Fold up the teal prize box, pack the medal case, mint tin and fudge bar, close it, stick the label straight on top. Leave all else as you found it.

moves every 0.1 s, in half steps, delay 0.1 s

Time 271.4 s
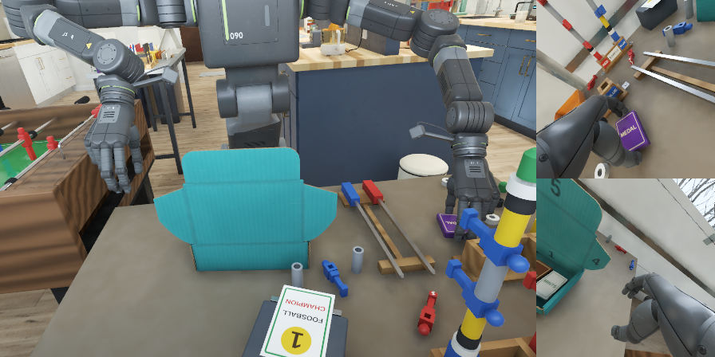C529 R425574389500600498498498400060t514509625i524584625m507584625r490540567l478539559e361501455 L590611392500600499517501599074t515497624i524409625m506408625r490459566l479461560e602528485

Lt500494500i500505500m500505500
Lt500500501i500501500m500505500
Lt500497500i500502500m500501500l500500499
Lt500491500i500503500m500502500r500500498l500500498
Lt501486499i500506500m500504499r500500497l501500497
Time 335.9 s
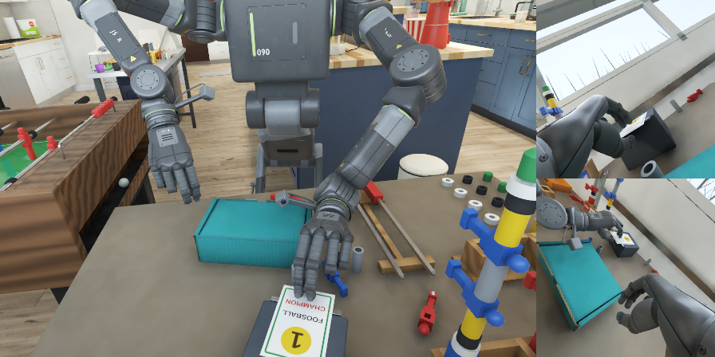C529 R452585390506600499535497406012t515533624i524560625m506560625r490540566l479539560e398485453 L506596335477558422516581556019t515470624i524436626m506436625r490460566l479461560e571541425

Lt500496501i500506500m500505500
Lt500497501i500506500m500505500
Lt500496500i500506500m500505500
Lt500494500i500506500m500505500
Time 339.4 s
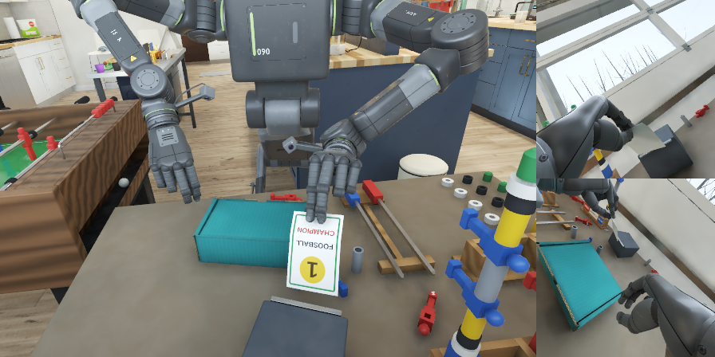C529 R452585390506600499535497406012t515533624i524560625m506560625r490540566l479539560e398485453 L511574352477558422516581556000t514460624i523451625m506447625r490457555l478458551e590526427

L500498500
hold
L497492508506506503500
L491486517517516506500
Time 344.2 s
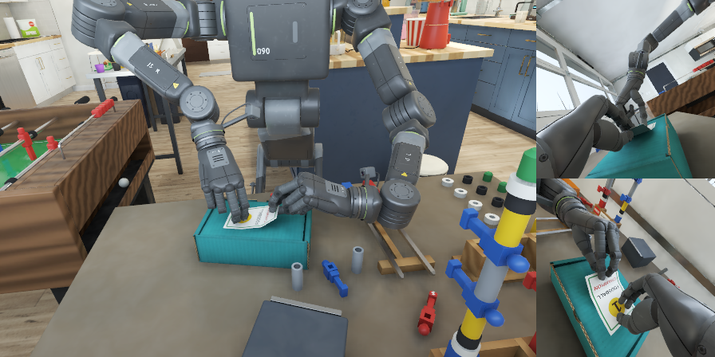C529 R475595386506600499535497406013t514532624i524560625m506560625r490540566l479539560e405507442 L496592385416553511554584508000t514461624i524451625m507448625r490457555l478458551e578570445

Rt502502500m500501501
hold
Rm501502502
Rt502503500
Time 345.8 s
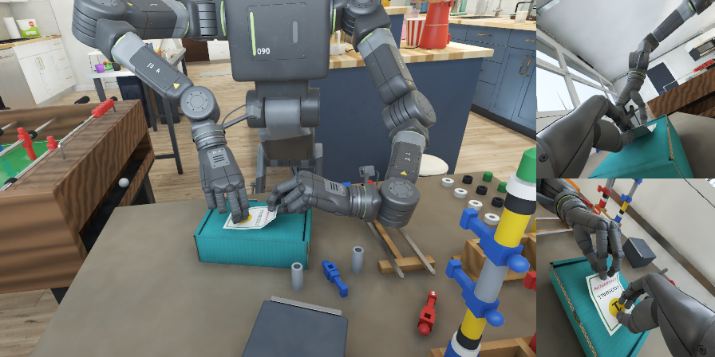C529 R475595386506600499535497406009t516535624i523559625m506559624r490540565l479539559e405507442 L495591384416554511554583508000t515464625i523452625m506446625r490457555l478458551e578570445

Rt500502500i500499500m500500501r500500497 L497494500t500506499i500489502m500494500r500501502l500501501
Rt499499500i500501500m500501501r500500497l500501498 Lt499510499i500487500m500492500r500502504l500501504
Rm500502501r500501498 L500498500t499510499i500488500r500504505l501502506
Ri500502500r500501500 Lt500507500i500495499r500502506l500500504
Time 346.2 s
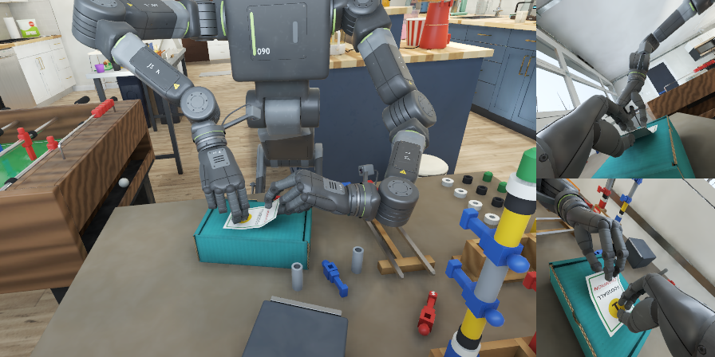C529 R476596385506600498535496406005t516537623i523557625m506557624r490540562l479540556e405507442 L495590384416553511554584508014t515470624i523441626m506440625r490458558l478459553e578569445

Rt499498501l501500501 Lt501504500l500500502
Rt500500501m500501501 Lt501502501r500500502l500500502
Rt500501500i500500501m500500501 Lr500500502
Rr500500498l500500499 Lt501499501m500499500r500500502
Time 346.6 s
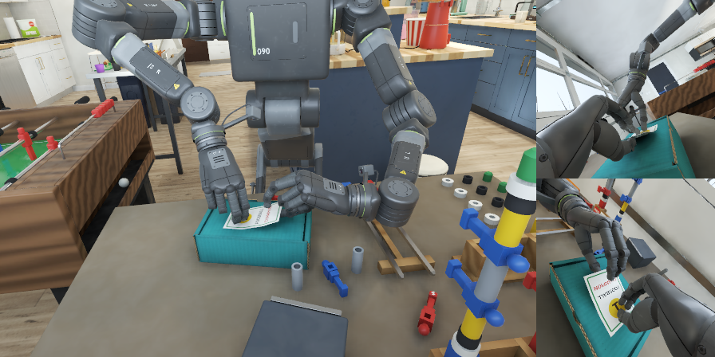C529 R476596386506600499535496406005t516538623i523558624m506558624r490541562l479540556e405507442 L495590384416553511554584508022t514475624i523438626m506438625r490460563l478460557e578569445

Rm500500501 Lr500500502l500500501
Rt500499500i501501500m500501501r500500499 Lt501497500r500500502
Rm500502501 L500498503l501500501
Rt499498500i501502500r500500501l500500501 Lt501498500l501501501
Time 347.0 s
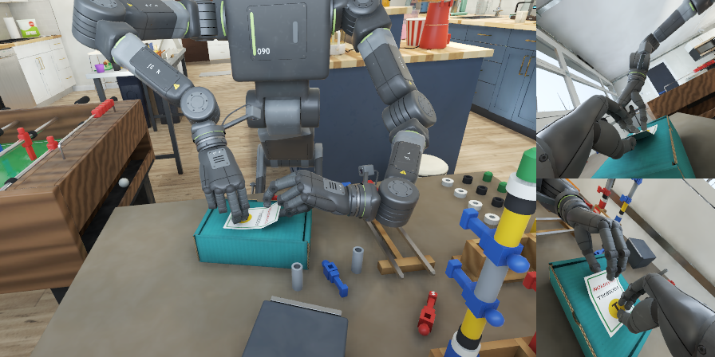C529 R476596385506600498535496406005t516537623i523557625m506557624r490541561l479540555e405507442 L495590384416553511554584508020t515473624i523438626m506437625r490460566l478460558e578569445

R497516508t499498501r500500502 L500500503t502498500
Rt500499501 L499500501
Rt500502500i499500500m500500501r500501500 Lt502499500
Rt500502500r500501498l501500498
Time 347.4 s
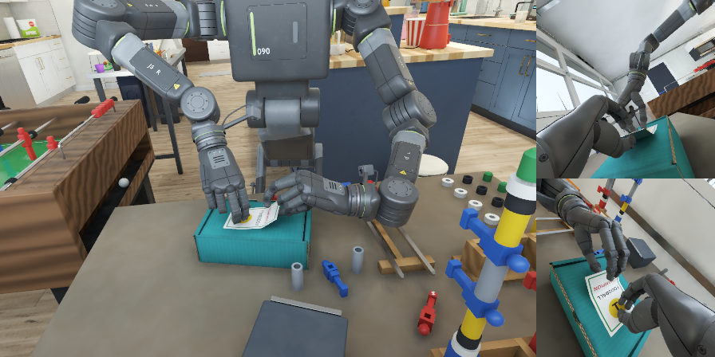C529 R476596386506600498535496406005t516538623i524558624m506558624r490541562l478540556e405507442 L495591384416553511554584508018t515471624i523438626m506437625r490460566l479461559e578569445

Ri500499500r500500497 L506498500
Rt500501500r500500498 L511498500
Ri500500501m500501501 L516498499
Rt500499500i500501500 L513498499
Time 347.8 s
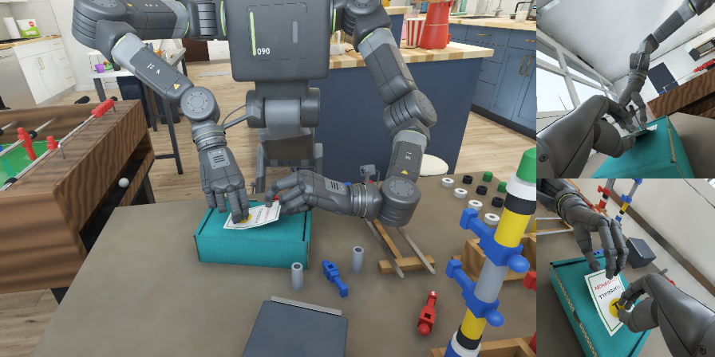C529 R476596386506600498535496406004t516538623i523557624m506558624r490541560l479540554e405507442 L496590384416553511554584508018t516471624i523438626m506437625r490460566l479461559e578569445

Rt500498501i500502501r500500501l500500501 L514498498t499498500
Rt500497501r500500502l500500502 L514498498
Rm501502502 L521496496
Rr500500502l500499502 L530490497
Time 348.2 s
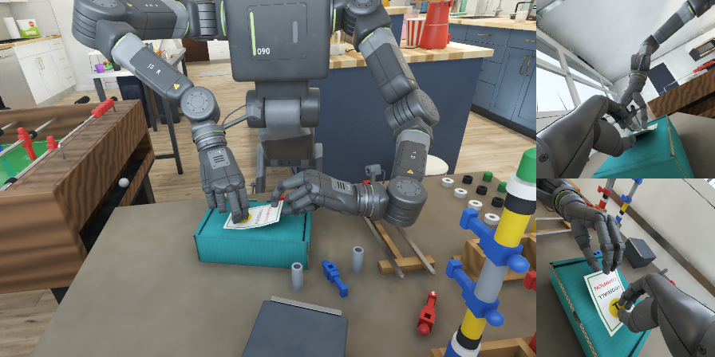C529 R476596386506600498535496406004t516538623i523557625m506557624r490541561l479540556e405507442 L499590384416553511554584508016t515469624i523438626m506437625r490460566l479461559e580569445

L548474498
Rt500496501r500499502 L564456500
Rl500500501 L578442501
L578438504
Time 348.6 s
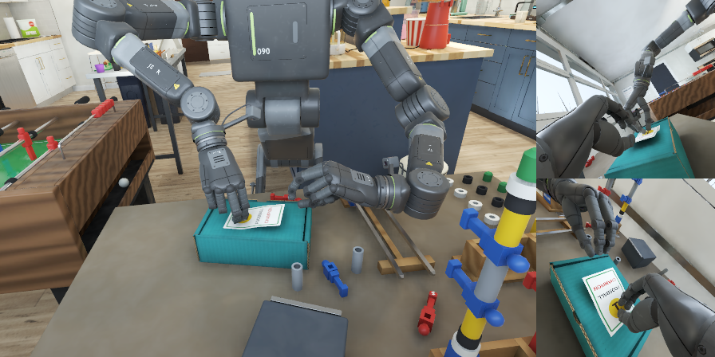C529 R476596386506600498535496406004t516538623i523557625m506557624r490541563l478539557e405507442 L509585383416554511555583508016t515469624i523438626m506437625r490460566l479461559e586567446

L552458503500502500500
Ri501503501r500500501l501500501 L521482502
L500496500
hold
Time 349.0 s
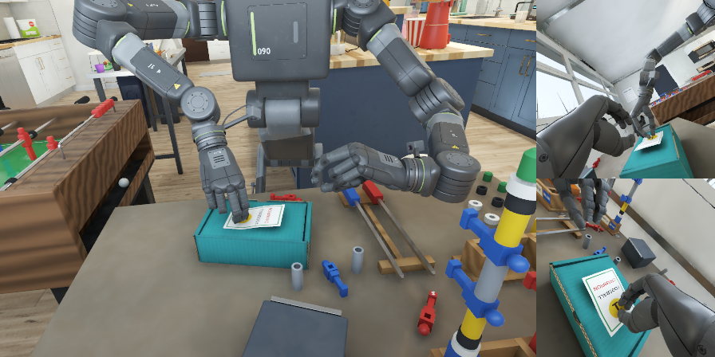C529 R476596386506600498535496406004t516538623i523557625m506557624r490540564l479539558e405507442 L518578384416554512555583508016t515469624i523438626m506437625r490460566l479461559e594564448

hold
hold
R503494506
R513474505
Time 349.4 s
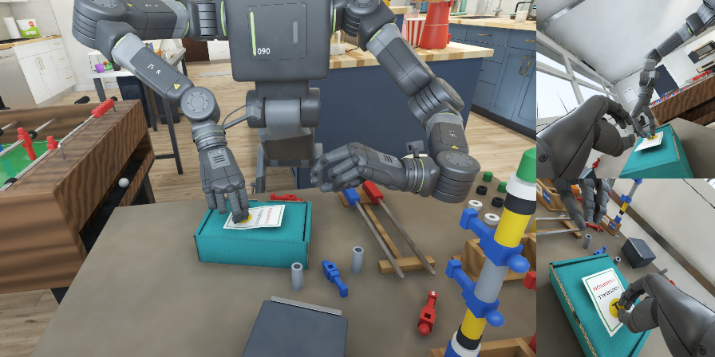C529 R476596386506600498535496406004t516538623i523557625m506557624r490540565l479539559e405507442 L517578384416554512554583508016t515469624i523438626m506437625r490460566l479461559e594564448

R538470500
R555482494t499498501i500501500m500501500r500500501l500500501e544492477
R545512498e542514477
R521532499t500499500e523524486
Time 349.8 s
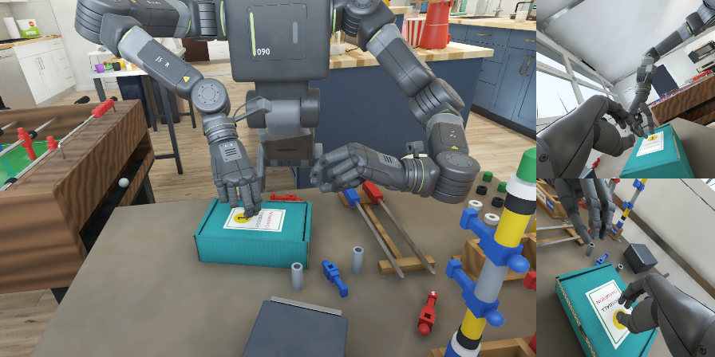C529 R483592385506600499535497406011t515533624i524560625m507560625r491540565l479539559e409505440 L517578383416554512555583508016t515469624i523438626m506437625r490460566l479461559e594564448

R501528501
R499510501
R506492503t500501500m500502501
R518476499
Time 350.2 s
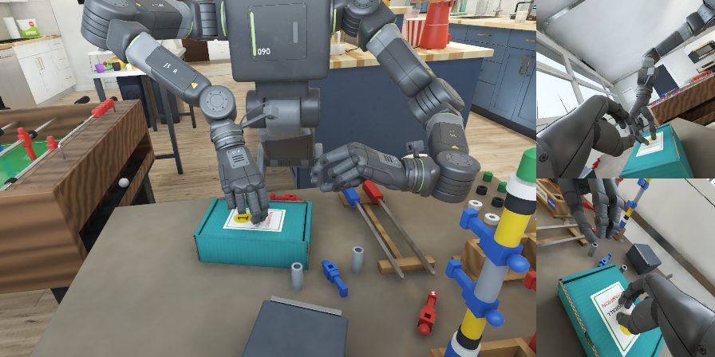C529 R485595385506600499535497406012t515533624i524560625m507559624r491540566l479539559e412507438 L517578384416554512554583508016t515469624i523438626m506437625r490460566l479461559e594564448

R541474497
R555486494
R544512497e542514483
R518530499e521520491
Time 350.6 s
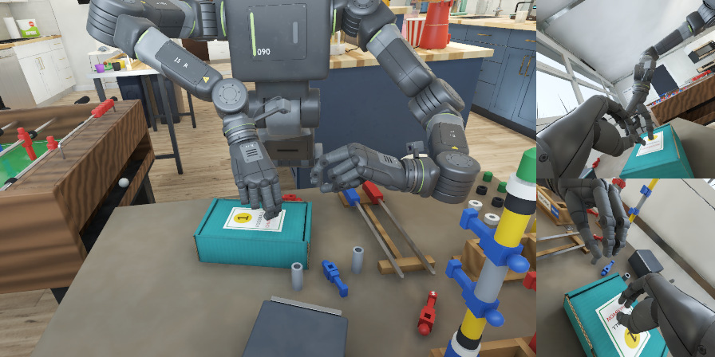C529 R493593384506600499535497406012t515533624i524560625m507561625r491540566l479539559e417506436 L517578383416553512554583508016t515469624i523438626m506437625r490460566l479461559e594564448

R499528501
hold
Rm500501501
hold
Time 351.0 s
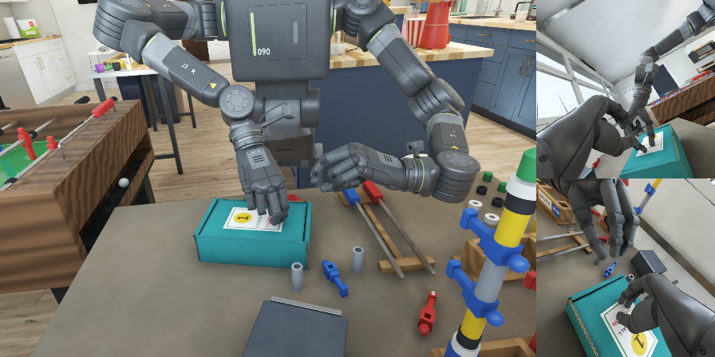C529 R494595383506600499535497406011t515534624i524560625m507560625r491540566l479539559e420508435 L517578384416554512554583508016t515469624i523438626m506437625r490460566l479461559e594564448

hold
R493486504t500493500i500506500m500507501 L501494504t500506500i500494500m500494500
R487464507t500486500i500512500m499515501 L503488509t500512500i500489500m500489500
R473456515t500482500i500516500m499521500 L504484513t500516500i500484500m500485500
R458464526t500484500i500516500m500516500 L504482516t500514500i500486500m500486500
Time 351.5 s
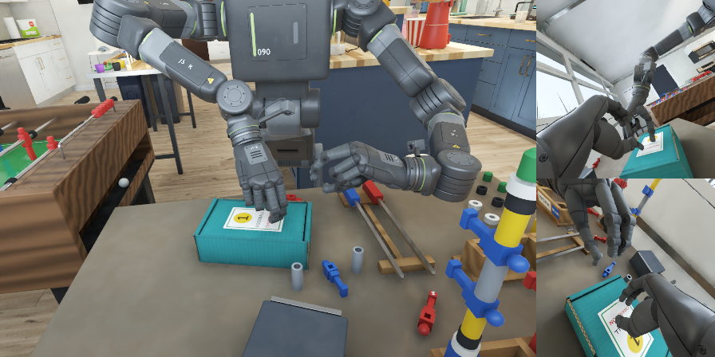C529 R493592384506600499535497406030t515524624i524568625m506570626r491540566l479539559e419506436 L518577384416554512555583508032t515477624i523430626m506429625r490460566l479461559e595564448

R445476532m500508500e451478524 L504484516
R443480530e447478528 L504484513
R444480528e453478528 L503486511
R447480528 L504486513
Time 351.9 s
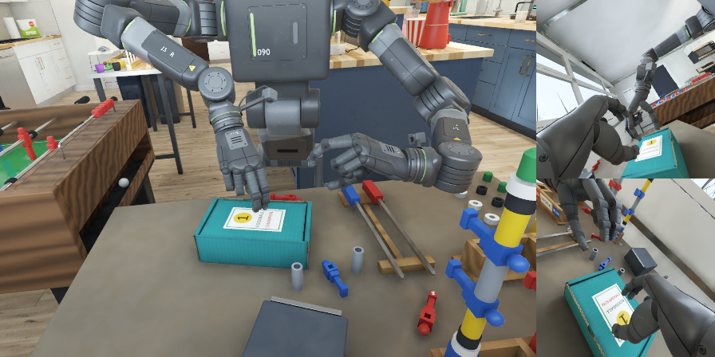C529 R483587389506600499535497406055t515512624i524581625m506582625r491540566l479539559e409502440 L519574386416554512555583508054t515488624i523419626m506418625r490460566l479461559e598563450

R448480530 L504486513
R447482531 L504486513
R445480530 L504484513
R445480530e445500544 L505484511
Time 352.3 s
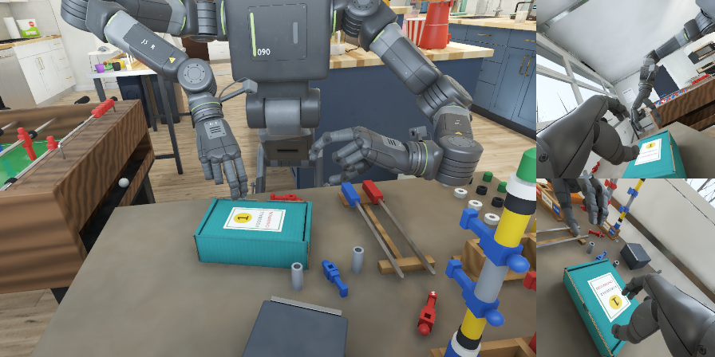C529 R473584395506600499535497406055t515511624i524581625m506582625r491540566l479539559e399499447 L520572388416554512555583508055t515488624i523419626m506418625r490460566l479461559e600563452

R447480528e445504547 L505484511
R445480530 L504486513
R447480528e448500552
R445480530e452506554
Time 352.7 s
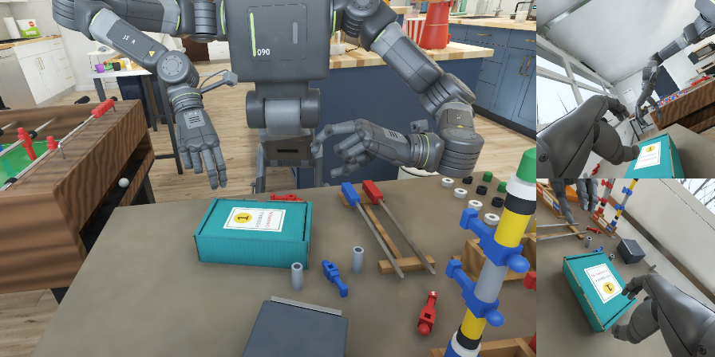C529 R462580400506600499535497406055t515511624i524581625m506582625r491540566l479539559e389498456 L521569390416554512555583508055t515488624i523419626m506418625r490460566l479461559e603562453

R447480528e452508557
R451480527e455508557
R468486519
hold
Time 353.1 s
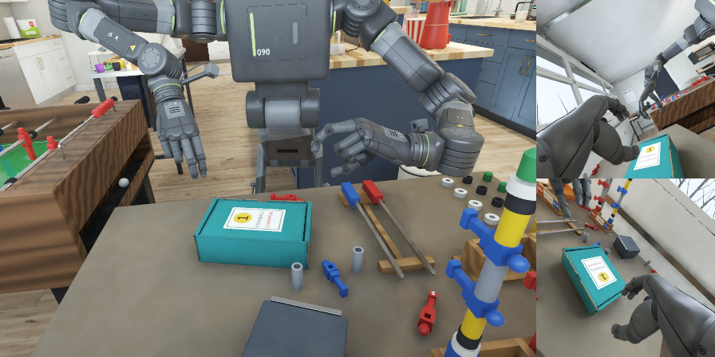C529 R453576405506600499535497406055t515511624i524581625m506582625r491540566l479539559e380500467 L521569391416554512555583508055t515488624i523419626m506418625r490460566l479461559e603562454

L501498501
R500498500
hold
hold
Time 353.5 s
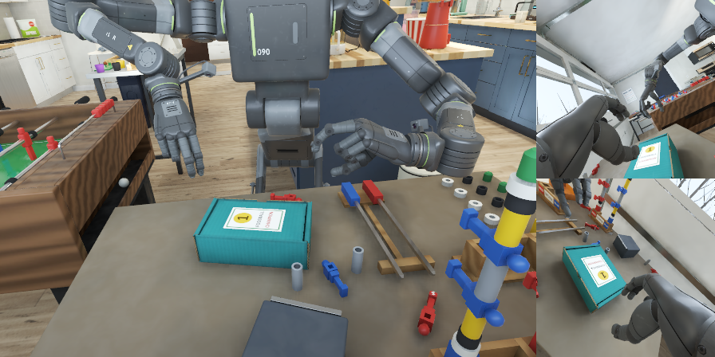C529 R452576405506600500535497406055t515511624i524581625m506582625r491540566l479539559e378500469 L521569390416554512555583508055t515488624i523419626m506418625r490460566l479461559e603562454

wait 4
L500496503
hold
hold
hold
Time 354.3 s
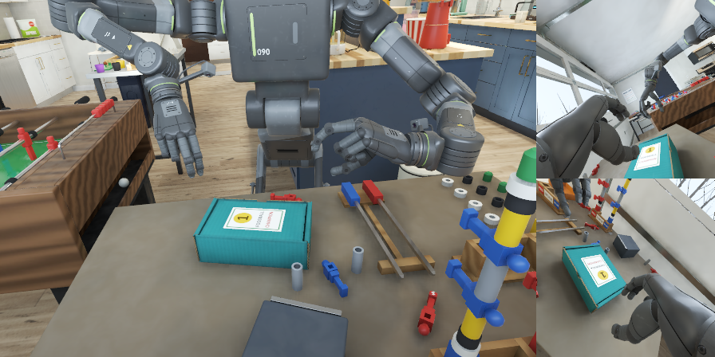C529 R452576405506600499535497406055t515511624i524581625m506582625r491540566l479539559e378500469 L521569391416554512555583508055t515488624i523419626m506418625r490460566l479461559e603562454

hold
hold
hold
hold
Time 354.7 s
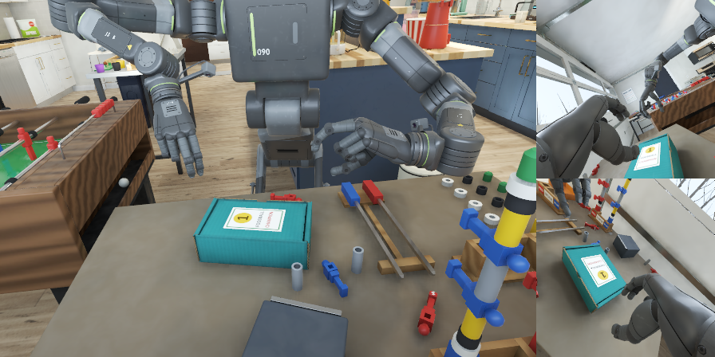C529 R452576405506600499535497406055t515511624i524581625m506582625r491540566l479539559e378500469 L521569391416554512555583508055t515488624i523419626m506418625r490460566l479461559e603562454

hold
hold
hold
hold
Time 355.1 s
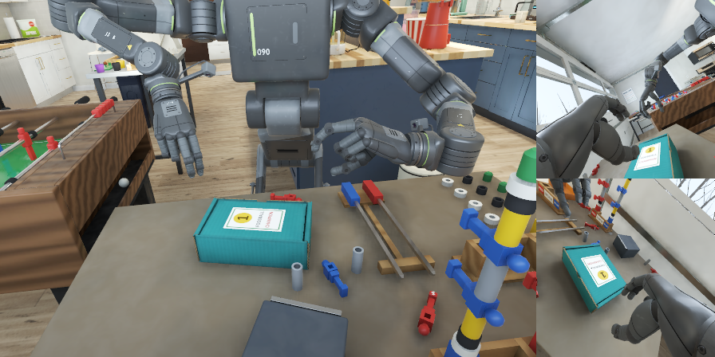C529 R452576405506600499535497406055t515511624i524581625m506582625r491540566l479539559e378500469 L521569391416554512555583508055t515488624i523419626m506418625r490460566l479461559e603562454

done
